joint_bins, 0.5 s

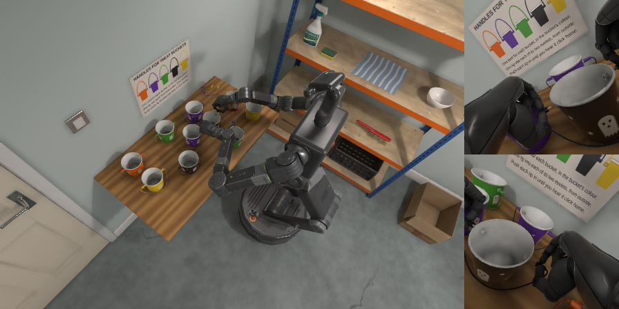R joints 41 18 -41 93 22 -64 36, 583 -48 880, 18 22 -96, 96 18 22, 0, tips 19 36 107, 18 55 109, 7 45 63, -10 43 56, -22 42 51. L joints 55 37 -79 105 -10 -65 91, 570 113 877, 53 -8 -84, -85 -6 -53, 0, tips 18 -35 107, 19 -54 108, 7 -45 63, -10 -43 56, -22 -42 51. Torso joints 302. Base. Camera -29 845 2143, 24 -46 -85, -83 -56 7

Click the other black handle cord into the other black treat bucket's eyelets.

128 126 127 127 125 128 129 0 128 128 128 128 128 128 128 128 128 128 128 128 128 128 128 128 124 128 127 128 125 127 0 128 128 128 128 128 128 128 128 128 128 128 128 128 128 128 128 128 128 128
